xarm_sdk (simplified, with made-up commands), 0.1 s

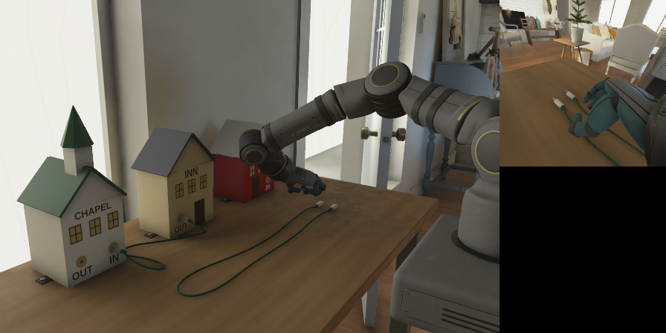R 508 -176 816, 22 -57 -79, -93 -36 0, 15, tips 14 20 90, 14 59 91, 5 37 62. Base. Camera 12 768 1181, 56 -79 -27, -81 -58 0
arm.set_servo_cartesian([508.4, -176.4, 816.2, -179.8, -37.9, -69.3])
arm.set_gripper_position(161)
arm.move_thumb(14.0, 20.1, 90.2)
arm.move_index(14.0, 59.2, 91.3)
arm.move_middle(4.7, 36.7, 62.4)
base.move(0.0, 0.0, 0.0)

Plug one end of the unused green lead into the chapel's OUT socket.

arm.set_servo_cartesian([502.1, -201.0, 799.8, -179.8, -37.9, -80.8])
arm.set_gripper_position(163)
arm.move_thumb(13.8, 19.7, 90.3)
arm.move_index(13.8, 59.3, 91.4)
arm.move_middle(4.7, 36.8, 62.6)
